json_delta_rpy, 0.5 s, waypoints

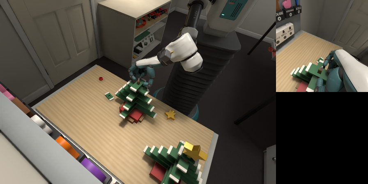R 598 -349 222, 35 -8 -93, -27 -96 -2, 22, tips 16 21 107, 17 72 108, 7 44 74, -10 42 64, -22 40 58. Base. Camera 989 -284 637, -64 -10 -77, -28 95 11

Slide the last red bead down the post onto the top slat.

{"arm": {"position": {"x": -61.7, "y": -35.2, "z": 10.6}, "rotation": {"roll": -3.7, "pitch": 0.2, "yaw": -1.0}, "thumb": {"thumb_x": 0.0, "thumb_y": 0.1, "thumb_z": 0.0}, "index": {"index_x": -0.1, "index_y": -0.2, "index_z": 0.0}, "middle": {"middle_x": 0.0, "middle_y": 0.0, "middle_z": 0.1}, "ring": {"ring_x": 0.0, "ring_y": -1.2, "ring_z": 1.5}, "little": {"little_x": 1.1, "little_y": -0.7, "little_z": 1.5}}, "base": {"forward": -0.1, "left": 0.0, "turn_left": 0.0}}
